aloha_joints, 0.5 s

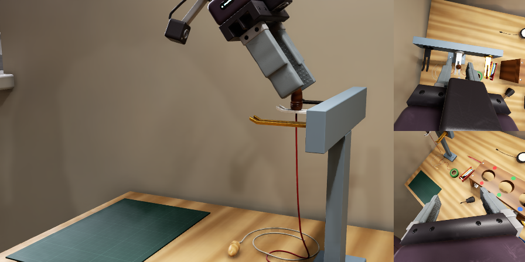R joints 32 -13 46 146 115 42 11, 294 -175 1072, 58 35 -73, 41 -91 -11, 94. L joints -7 13 60 69 66 13 -82, 567 84 1033, 51 -26 -82, -46 -89 -1, 36. Torso joints 813. Base. Camera 474 -495 1085, -3 98 -19, 100 3 -1
[-0.118, 0.221, 1.046, 1.197, 1.148, 0.219, -1.440, 0.38, 0.564, -0.224, 0.795, 2.547, 2.011, 0.740, 0.192, 1.00, 0.813, 0.000, 0.000, 0.000]

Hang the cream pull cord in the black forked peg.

[-0.099, 0.120, 0.946, 1.387, 1.118, 0.233, -1.424, 0.49, 0.563, -0.235, 0.814, 2.537, 2.010, 0.738, 0.195, 1.00, 0.814, 0.000, 0.000, -0.001]
